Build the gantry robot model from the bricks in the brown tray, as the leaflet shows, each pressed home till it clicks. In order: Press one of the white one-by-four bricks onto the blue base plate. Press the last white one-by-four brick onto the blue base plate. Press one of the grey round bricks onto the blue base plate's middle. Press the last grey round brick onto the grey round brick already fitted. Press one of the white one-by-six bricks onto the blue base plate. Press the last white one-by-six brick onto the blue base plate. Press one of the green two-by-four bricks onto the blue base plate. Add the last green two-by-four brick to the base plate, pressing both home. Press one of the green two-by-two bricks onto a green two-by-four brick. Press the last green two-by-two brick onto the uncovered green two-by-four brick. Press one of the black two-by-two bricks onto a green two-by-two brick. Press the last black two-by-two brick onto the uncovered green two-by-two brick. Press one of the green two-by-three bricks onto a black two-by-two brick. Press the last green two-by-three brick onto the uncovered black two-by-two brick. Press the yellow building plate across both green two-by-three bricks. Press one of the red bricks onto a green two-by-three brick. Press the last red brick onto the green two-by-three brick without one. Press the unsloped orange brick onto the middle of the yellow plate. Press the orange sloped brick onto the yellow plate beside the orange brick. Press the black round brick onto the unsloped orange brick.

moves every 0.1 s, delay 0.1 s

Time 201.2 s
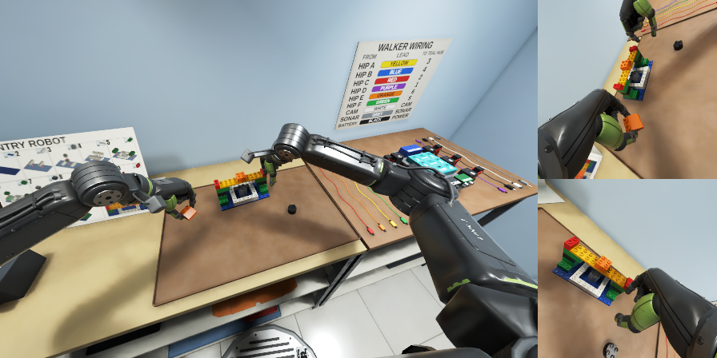C543 R501603363500600501463499593027t515518624i515575625m507543574r490540565l479539559e579570315 L442602333501600500460501408015t515474624i515433625m507455563r490457556l478458551e371569259

R562503476499501500500 L545483545500475501500
R558504478 L546490546500475500500
R551505481499501501500 L546496546500475500500
R535503486 L546500547500475500500
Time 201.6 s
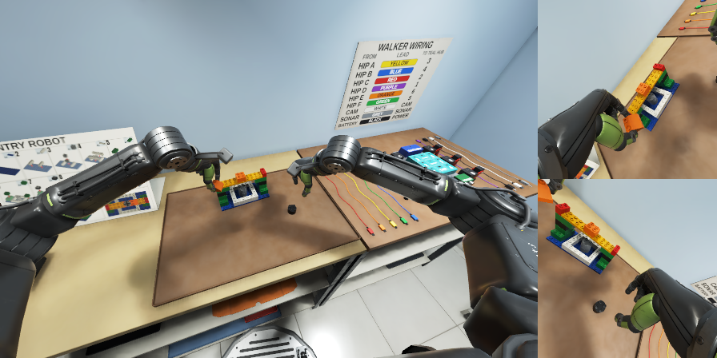C543 R526605354500600501464499593027t515518624i515575625m507543574r490540566l479539559e602570301 L460596352502600499495500400015t515474624i515433625m507455563r490457556l478458551e391569287

R517503493 L546502547501475501500
R504504497 L539506541501477501500e566492529
R500504499 L529514531501482500500e552497517
R500503498 L517519519501489500500e534504508
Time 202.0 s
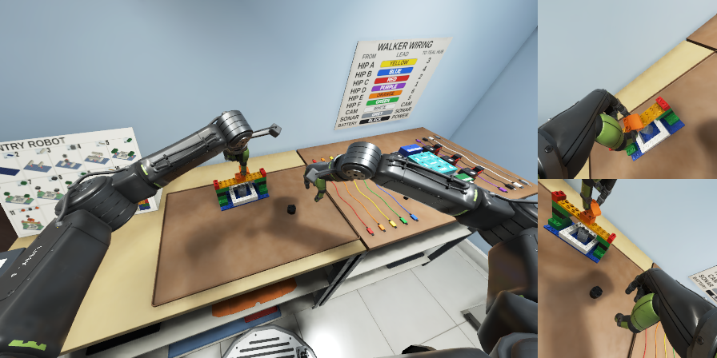C543 R533607351499600500465499594027t515518624i515575625m507543574r490540566l479539559e610570293 L478597371501600499529499404015t515474624i515433625m507455563r490457556l478458551e419566304

R500502498 L506520508e515508502
R500502498 L499516501501499500500
hold
hold
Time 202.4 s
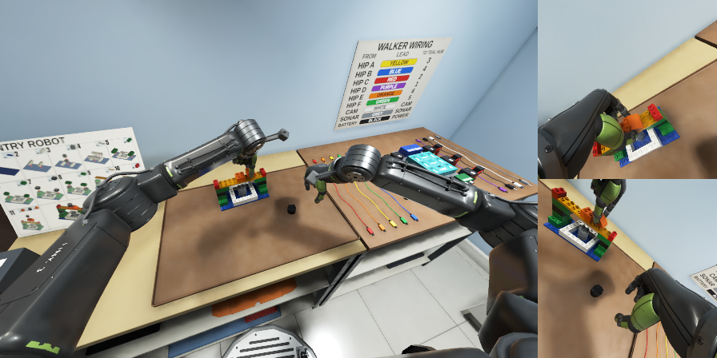C543 R534608351499600500465499594027t515518624i515575625m507543574r490540566l479539559e611570292 L482605375501600500536499407015t515474624i515433625m507455563r490457556l478458551e428568306

hold
hold
hold
R498498498 L498499499
L497499499
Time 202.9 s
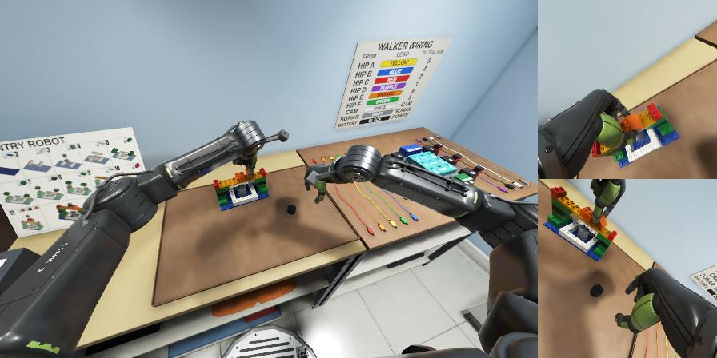C543 R534609351499600500465499594027t515518624i515575625m507543574r490540566l479539559e611570292 L482605375501600500536500407015t515474624i515433625m507455563r490457556l478458551e428568306

R498498499
hold
hold
hold
L498501499500500501500
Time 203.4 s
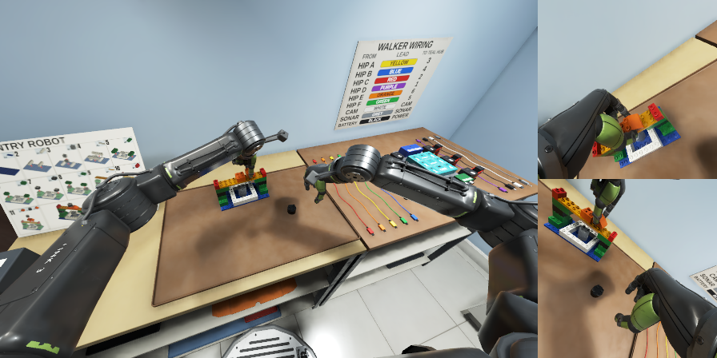C543 R534608351499600500465499594027t515518624i515575625m507543574r490540566l479539559e611570292 L481605375501600500536500407015t515474624i515433625m507455563r490457556l478458551e428568306

L496503499499499502500
L496504498
L498502498
hold
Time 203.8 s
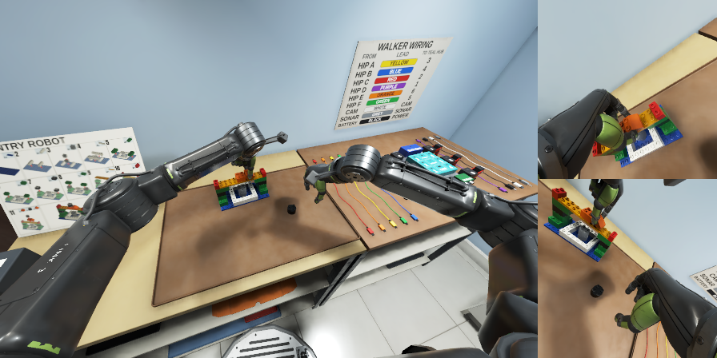C543 R534608351499600500465499594027t515518624i515575625m507543574r490540566l479539559e611570292 L480606375499600499537499407015t515474624i515433625m507455563r490457556l478458551e428568306

L498500498
L498500499
hold
L499499499
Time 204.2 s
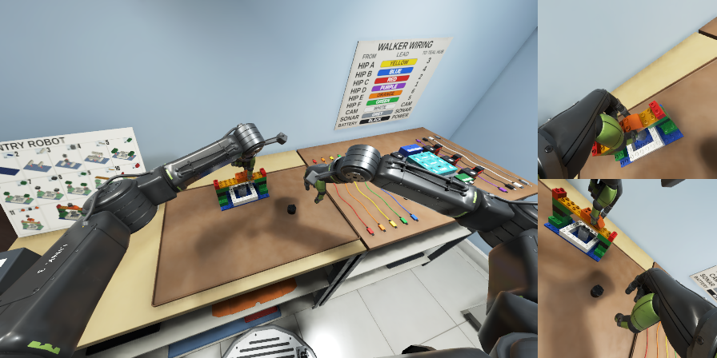C543 R534608351499600500465499594027t515518624i515575625m507543574r490540566l479539559e611570292 L480607375499600499537500407015t515474624i515433625m507455563r490457556l478458551e428569306

L500500498
hold
L499500499
L499501499
L499502499
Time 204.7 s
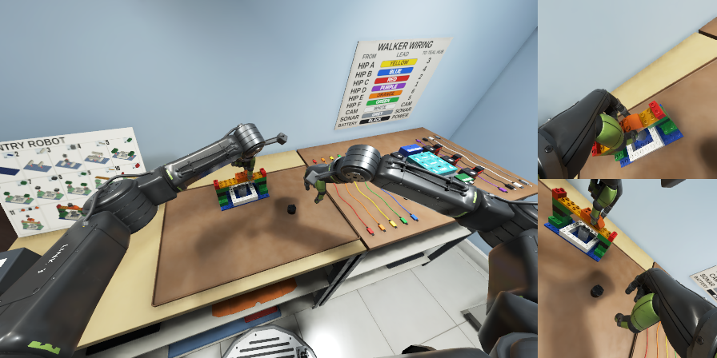C543 R534608351499600500465499594027t515518624i515575625m507543574r490540566l479539559e611570292 L480607375499600499537500407015t515474624i515433625m507455563r490457556l478458551e428569306

L499504499
L499506499
L499508499
L499510498
L498511498
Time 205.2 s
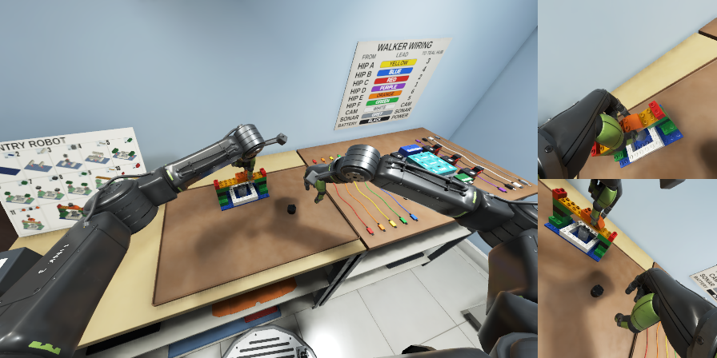C543 R534608351499600500465499594027t515518624i515575625m507543574r490540566l479539559e610570293 L480607375499600500537500407015t515474624i515434625m507455563r490457556l478458551e428569306

hold
L498510498
L497509498
L498505498
L499502499
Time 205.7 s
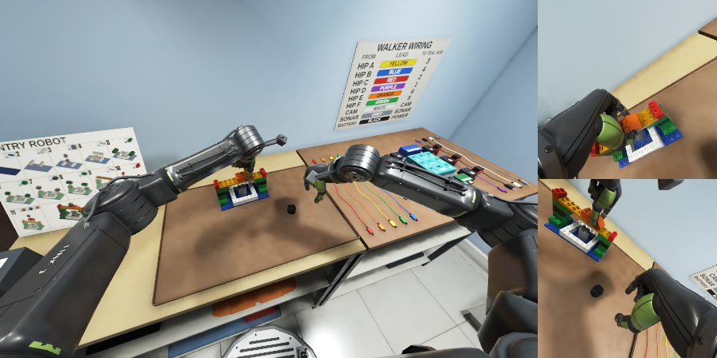C543 R534608351499600500465499594027t515518624i515575625m507543574r490540566l479539559e610570293 L480608375499600500536500407014t515474624i515434625m507455563r490457556l478458551e427570306

L500501499
Lt503477493i503521493
hold
hold
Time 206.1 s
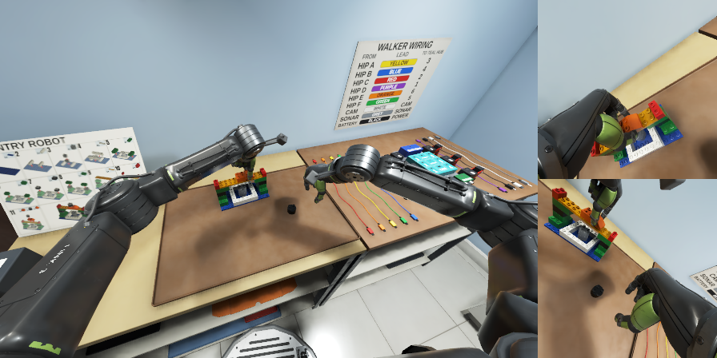C543 R534608351499600500465499594027t515518624i515575625m507543574r490540566l479539559e611570293 L480607375499600499537500407015t515474624i515434625m507455563r490457556l478458551e428569306

L500502499499500503500
L501502499498500506500
L502502500497500507500
L502502500497500507500
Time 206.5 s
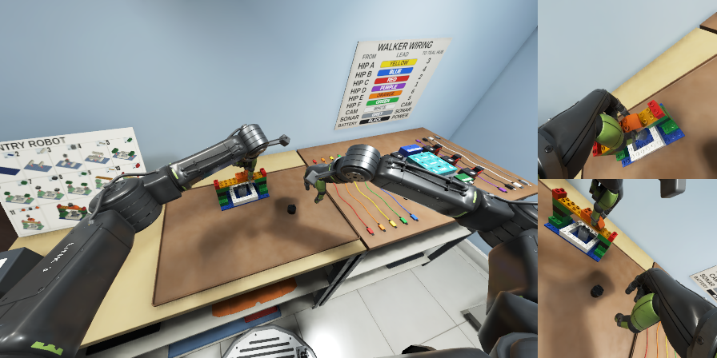C543 R534608351499600500465499594027t515518624i515575625m507543574r490540566l479539559e611570293 L480607375494600498537500407015t515474624i515434625m507455563r490457556l478458551e430569306

L501504499
L500507499
L501509499
L502511500499500500500
